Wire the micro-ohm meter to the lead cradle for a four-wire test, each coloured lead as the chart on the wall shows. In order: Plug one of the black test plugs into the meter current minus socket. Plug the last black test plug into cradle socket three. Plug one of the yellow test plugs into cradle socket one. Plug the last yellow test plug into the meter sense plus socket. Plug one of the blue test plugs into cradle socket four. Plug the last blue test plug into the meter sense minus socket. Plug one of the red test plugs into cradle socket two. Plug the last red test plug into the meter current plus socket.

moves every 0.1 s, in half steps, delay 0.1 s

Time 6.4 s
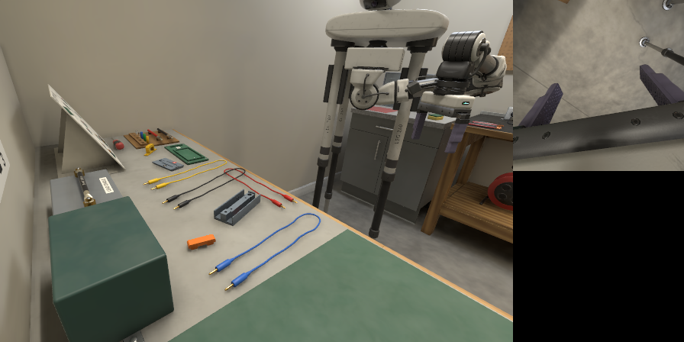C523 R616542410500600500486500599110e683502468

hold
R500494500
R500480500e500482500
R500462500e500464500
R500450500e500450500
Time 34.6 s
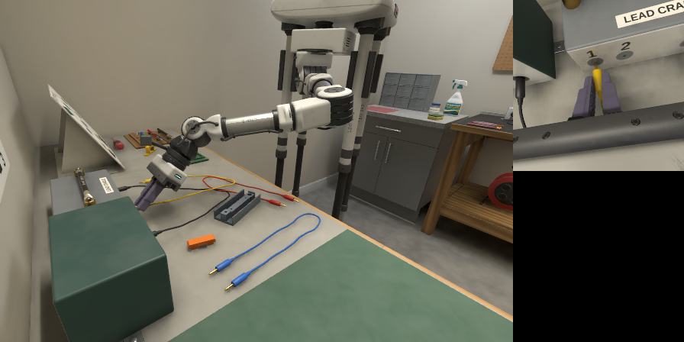C523 R429579378445571455436500577011e549521415

R475500480498500503500
R476502481496500505500
hold
R486500489
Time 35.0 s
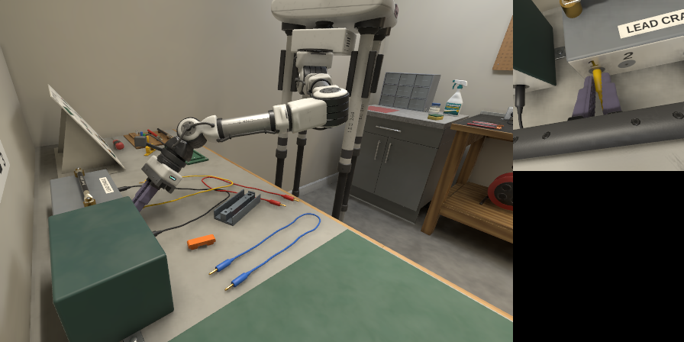C523 R426579376445570455436500577011e546521416

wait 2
R495500496499500502500
R503500502
R505500504500500500500
hold
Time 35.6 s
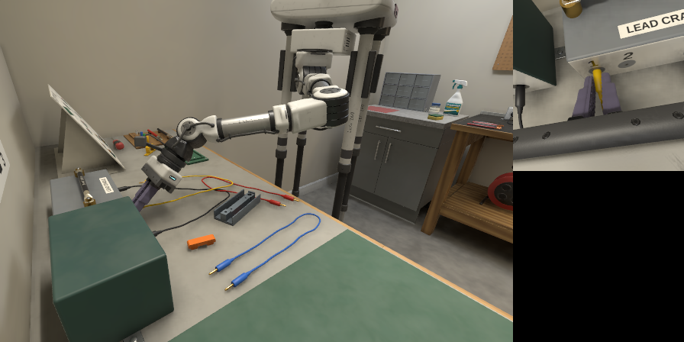C523 R426579376445570454436500577011e546521416

hold
R500500503500502500510
R500500500500500500514
hold
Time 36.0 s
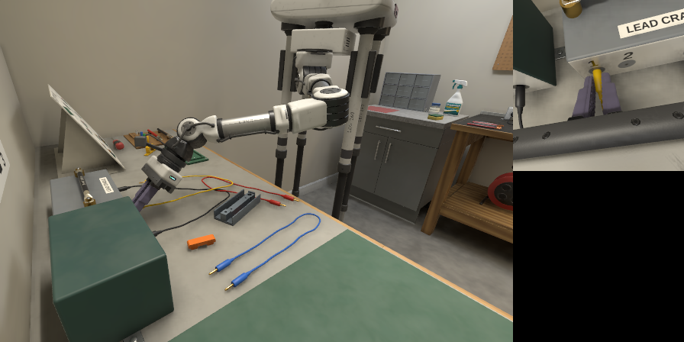C523 R426579376445570455437500577011e546521416

R500498500
hold
hold
hold
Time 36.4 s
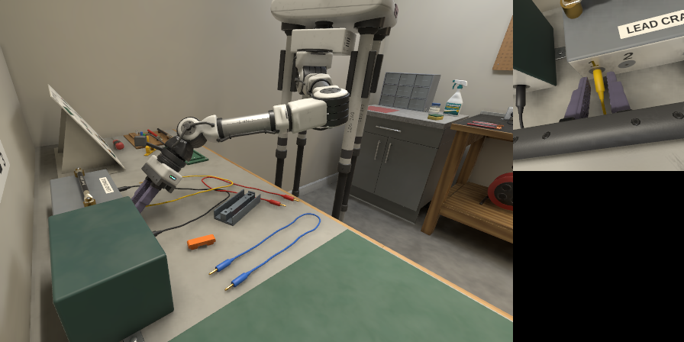C523 R426579376445570454436500577025e546521416

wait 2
R505462522500502500500e515470497
R510428551500504500521
R502422591500506500500
R490452619501508498500
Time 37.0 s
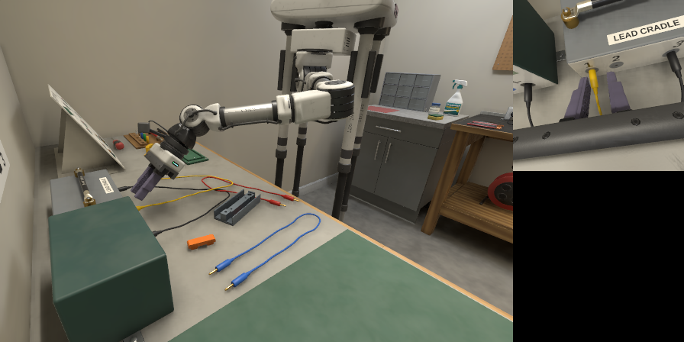C523 R427570383444570455437500578025e548517415

R478478635501512498500
R477492640501512498500e474494500
R478498641500512500500e466498501
R479498636500512500500e456504504
